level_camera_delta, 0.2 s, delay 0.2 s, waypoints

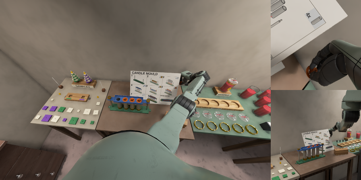R 445 680 649, 13 98 18, -29 -14 95, 5, tips 19 43 149, 31 67 150, 8 66 149, -14 52 68. Base. Camera 802, 0 78 63, 100 0 0

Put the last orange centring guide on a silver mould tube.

R500460500500500500495t502507498i498494498m500498499r500499500 B500500500
